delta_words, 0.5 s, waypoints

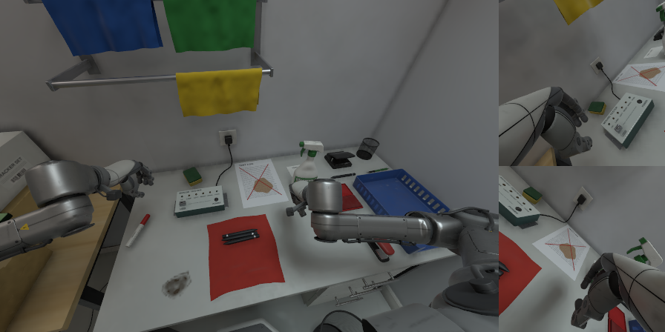R 174 559 382, 14 99 3, -20 0 98, 10, tips 17 32 122, 18 70 124, 7 47 80, -11 43 71. L -336 449 378, 3 98 17, -14 18 -97, 26, tips 15 -29 134, 25 -72 135, 7 -72 135, -11 -72 131. Base. Head -11 43. Camera 1412, 0 68 73, 100 0 0

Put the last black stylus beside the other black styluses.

R right 198 up 8 away 56 tipright 2t500500500i500500500m500500500r500500500 L right 1 open 1t500501500i500500500r500500500 B500500500
